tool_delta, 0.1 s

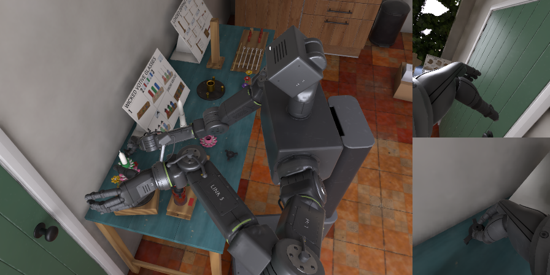R -419 1217 897, -56 81 -17, -29 0 96, 8, tips 13 25 104, 13 54 105, 5 38 53, -8 35 48, -18 34 44. L -255 617 369, -92 26 30, 36 21 91, 81, tips 13 10 103, 18 -89 104, 3 -89 105, -11 -90 102, -24 -88 86. Base. Camera 2066, -4 78 62, 100 5 0

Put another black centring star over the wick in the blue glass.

R531475456502500498492t501511496i501489497m500500500r500500500l500500500 L500500500500500500500 B500500500
